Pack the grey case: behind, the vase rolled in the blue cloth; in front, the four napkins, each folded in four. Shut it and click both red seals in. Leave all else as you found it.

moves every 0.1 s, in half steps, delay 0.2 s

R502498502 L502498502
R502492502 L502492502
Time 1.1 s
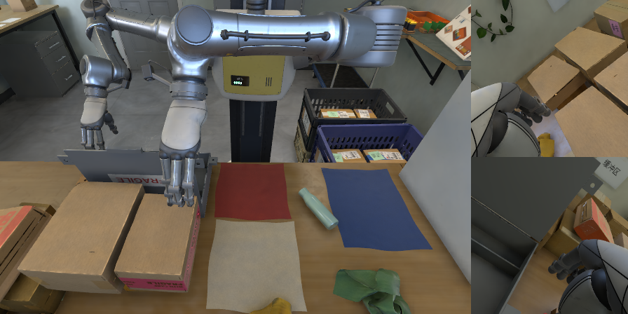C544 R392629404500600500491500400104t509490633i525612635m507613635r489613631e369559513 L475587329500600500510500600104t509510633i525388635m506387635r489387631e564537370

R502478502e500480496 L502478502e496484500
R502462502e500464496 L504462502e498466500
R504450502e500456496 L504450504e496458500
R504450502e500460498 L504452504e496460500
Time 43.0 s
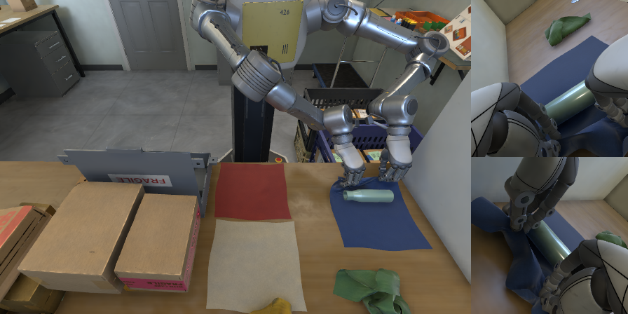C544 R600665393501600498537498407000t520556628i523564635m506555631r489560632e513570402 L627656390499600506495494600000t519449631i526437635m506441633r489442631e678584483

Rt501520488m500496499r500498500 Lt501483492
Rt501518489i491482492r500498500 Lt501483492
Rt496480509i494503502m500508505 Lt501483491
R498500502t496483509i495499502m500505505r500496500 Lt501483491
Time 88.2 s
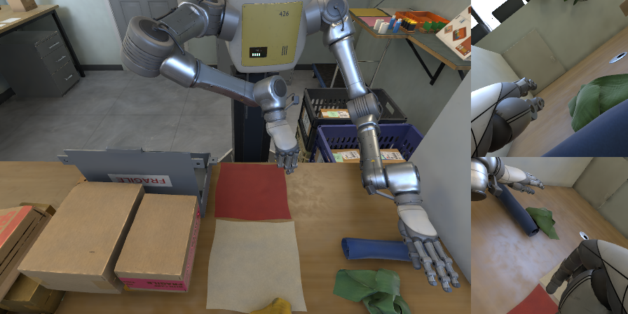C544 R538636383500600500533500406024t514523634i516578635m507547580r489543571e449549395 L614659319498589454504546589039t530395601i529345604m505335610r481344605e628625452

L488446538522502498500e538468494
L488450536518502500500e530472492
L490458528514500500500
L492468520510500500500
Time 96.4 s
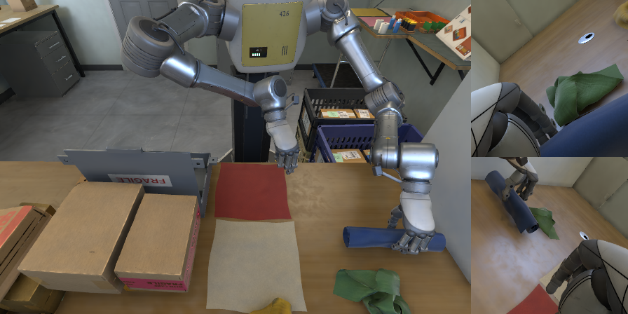C544 R538636383500600500533500406024t514523634i516578635m507547580r489543571e449549395 L608652329500599489506511599041t512492634i525435636m507434636r488434632e635614445

L484462534486496502500t503468495i498516494r501505498
L486466534488498500500t503468495
L488470530490498500500t503468495
L490476522494498500500t503468495
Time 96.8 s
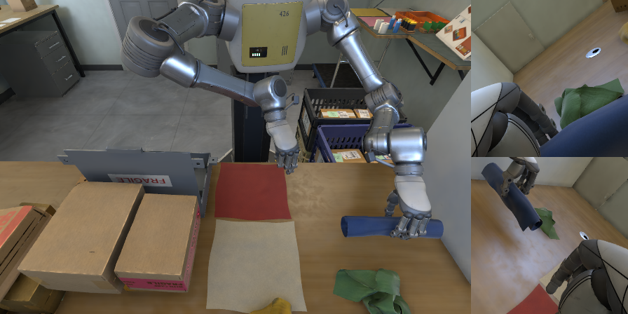C544 R538635383500600500533500406024t514523634i516578635m507547580r489543571e448549395 L606644335499598479504522598041t512492634i525435636m506434636r489434632e639619453

L492486514496500500500t503467495
Lt503467495
Lt503467495
Lt503467495m500510496
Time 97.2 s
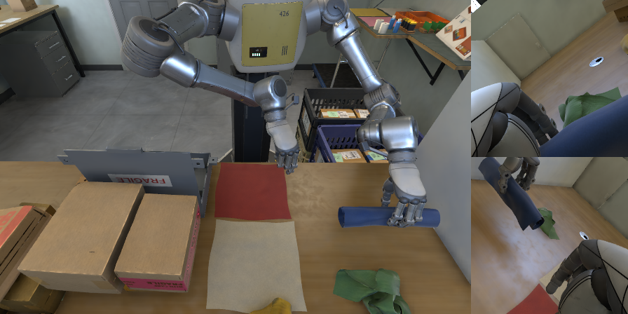C544 R538636383500600500533500406024t514523634i516578635m507547580r489543571e449549395 L604640339500596474503526596041t512492634i525435636m506434636r489434632e639620455

Lt503467495
Lt503467495
Lt503467495
R496496502 L498496508500498500500t503467495
R494494502 L496492514500496500500t503467495
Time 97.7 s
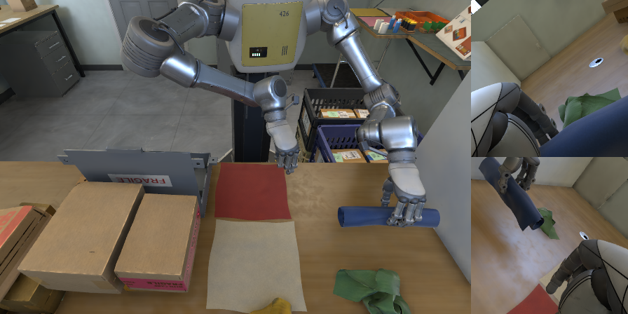C544 R538636383500600500533500406024t514523634i516578635m507547580r489543571e449549395 L604641339499597474503526596041t512492634i525435636m507434636r489434632e640620455

R488492502 L492486524500494500500t503467495
R482490502 L490482534498492500500t503467495
R478486502 L490480542498492500500t503467495
R476484500 L488478550498490500500t503467495
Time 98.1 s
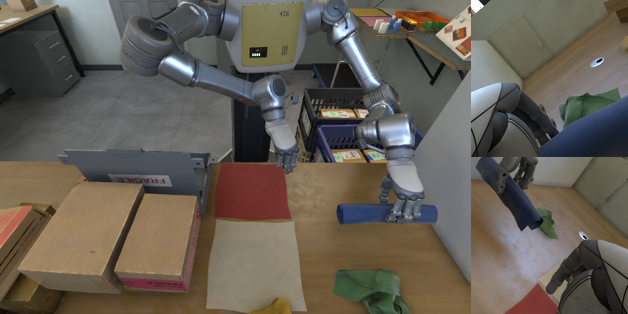C544 R537634383500600500533500406024t514523634i516578635m507547580r489543571e446548396 L603639342500596474500526596041t512492634i525435636m507434636r489434632e640622458

R474482500 L488476554498488500500t503467495
R474482502 L486476554500486498500t503467495
R474484502 L486474554500486498500t503467495
R474484500 L486476554500488500500t503467495e496510514
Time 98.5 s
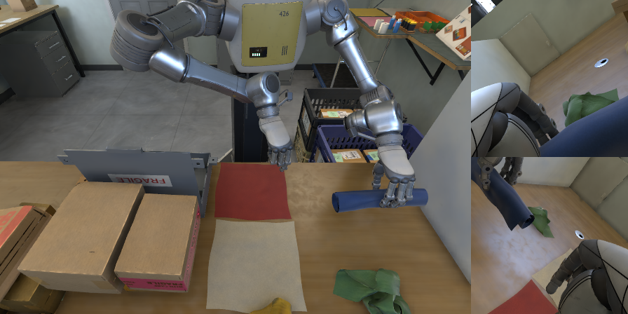C544 R531631383500600500533500406024t514523634i516578635m507547580r489543571e440545398 L601635353502596472492528596041t512492634i525435636m507434636r489434632e639626463

R474482500 L486476554498488500500t503467495e496510512
R474482500 L488476554498486498500t503467495e492512510
R474484502 L488476554500486498500t503467495e490512508
R474482500 L486476554500488500500t503467495e488510506
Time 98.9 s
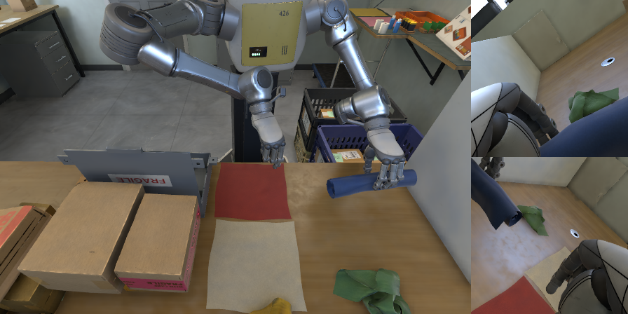C544 R526628383500600500533500406024t514523634i516578635m507547580r489543571e434542401 L599630364505596471483530594041t512492634i525435636m507434636r489434632e638630467

R474482500 L486478550500488500500t503467495e488512504
R478484502 L488480546500488500500t503467495
R482488502 L490482538500492498500t503467495
R488492502 L494486528500494498500t503467495
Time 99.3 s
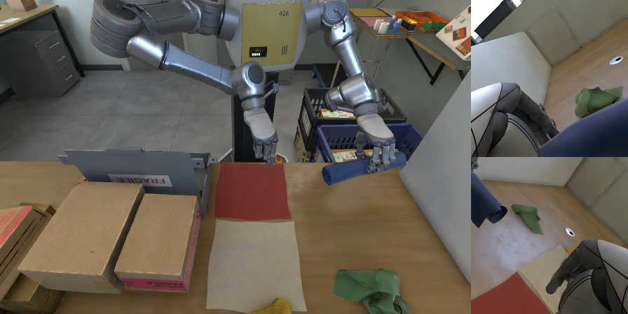C544 R520624383500600500533500406024t514523634i516578635m507547580r489543571e428539404 L597625375508595470474531591041t512492634i525435636m507434636r489434632e636632469

R492494502e498490504 L496492516t503467495
L498496508500498500500t503467495
Lt503467495
Lt503467495
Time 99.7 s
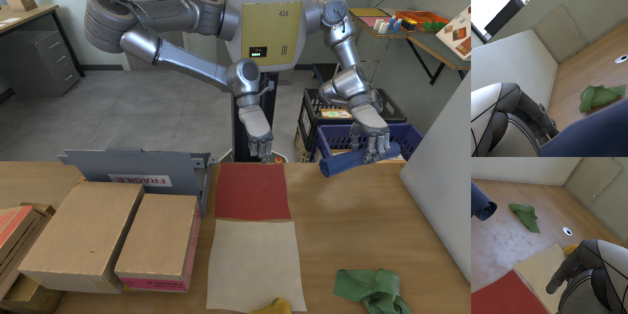C544 R518623383500600500533500406024t514523634i516578635m507547580r489543571e427537406 L595623380510595470471531590041t512492634i525435636m507434636r489434632e634633469

Lt503467495
Lt503467495
Lt503467495 B500497493
Lt503467495 B500491479
Lt503467495 B500485463
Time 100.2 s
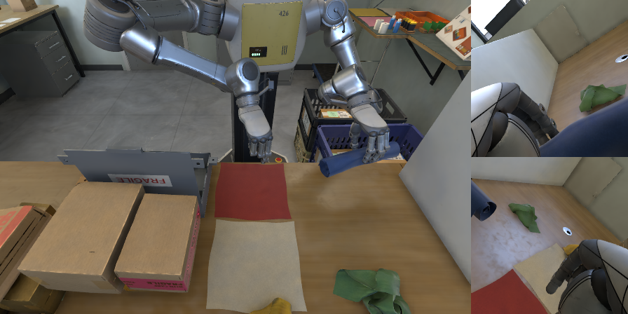C544 R517623383500600500533500405024t514523634i516578635m507547580r489543571e426537406 L595623379510595470471531590041t512492634i525435636m507434636r489434632e634633468

R492500500 Lt503467495 B500479450
Lt503467495 B500474439
Lt503467495 B499472433
Lt503467495 B499471430
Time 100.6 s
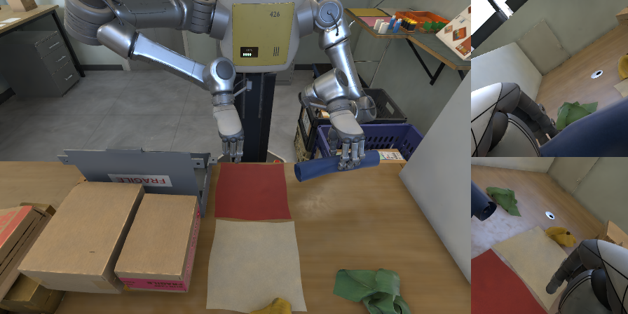C544 R489623384500600500519500402024t514523634i516578635m507547580r489543571e402537421 L565623370505595469484531594041t512492634i525435636m507435636r489434632e617633452

Lt503467495 B499472432
Lt503467495 B499474437
Lt503467495 B499478446
Lt503467495 B500483459
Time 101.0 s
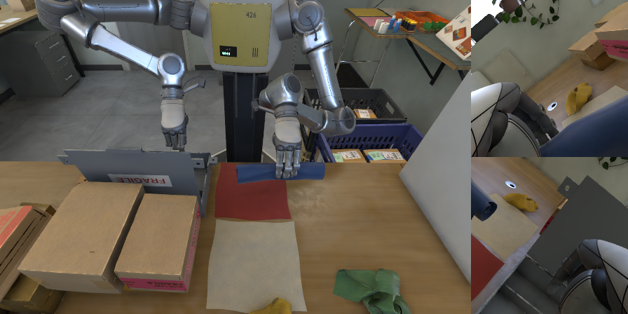C544 R450623394500600500499500400024t514523634i516578635m507547580r489543571e373537447 L522623364500595469503531595041t512492634i525435636m507435636r489434632e589633435

Lt503467495 B500490475
Lt503467495 B500496490
Lt503467495
Lt503467495
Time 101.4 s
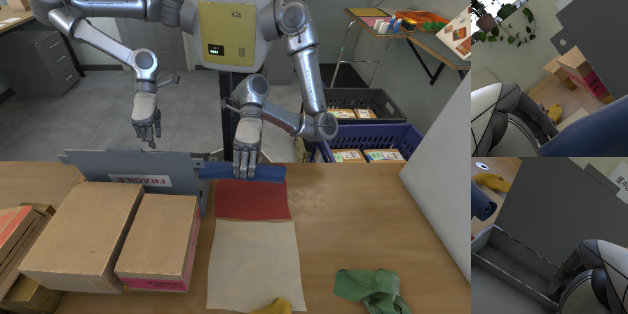C544 R434623400501600500490500400024t514523634i516578635m507547580r489543571e362537459 L503623365497595469511531594041t512492634i525435636m507435636r489434632e577633429

Lt503467495
Lt503467495
Lt503467495
Lt503467495
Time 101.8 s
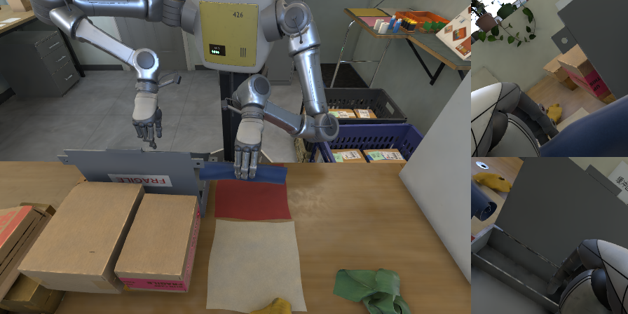C544 R435623400500600500490500400024t514523634i516578635m507547580r489543571e362537459 L504623365497595469511531594041t512492634i525435636m507435636r489434632e577633429

Lt503467495
Lt503467495
Lt503467495
R498498502 Lt503467495
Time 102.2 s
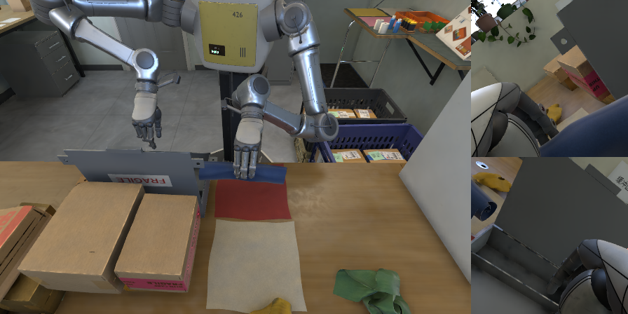C544 R435623400500600500490500400024t514523634i516578635m507547580r489543571e362537459 L504623365497595469511531594041t512492634i525435636m507435636r489434632e577633429

R490498504500498500500 L498498506498500500500t503467495
R480498506500496500500 L492498512496498500500t503467495
R468498508500494500500 L486498518496498500500t503467495
R456498510500494500500 L480496520494498502500t503467495
R446498512500492500500 L474498522492496502500t503467495
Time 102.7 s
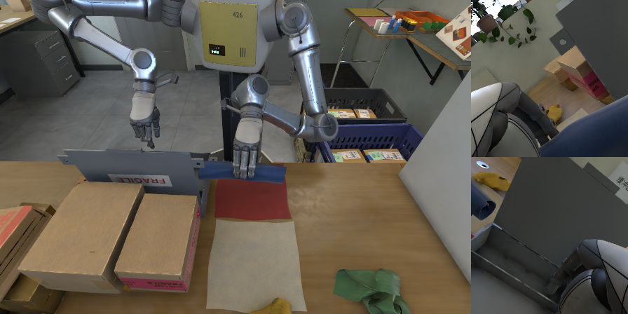C544 R432623400500600500492500400024t514523634i516578635m507547580r489543571e359537464 L503623366497594467510533594041t512492634i525435636m507435636r489434632e576634430

R440500512500490500500e468490560 L468500522492496500500t503467495
R438500512500490500500e470488562 L462500520492496500500t503467495
R438498512500490500500e474490562 L458500518492496500500t503467495
R436498512498488500500e476492564 L454500514492498500500t503467495
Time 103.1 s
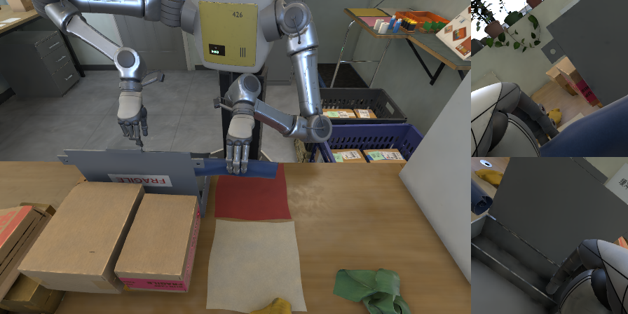C544 R420623403500600500499500400024t514523634i516578635m507547580r489543571e353535477 L497623370497592462508538592041t512492634i525435636m507435636r489434632e570636431

R434498514498488500500e478492564 L450500508494498502500t503467495
R432500516496486500500e482494564 L440500506494498502500t503467495
R428500516496486500500 L430502506t503467495
R426502516496486498500 L422502506496500500500t503467495
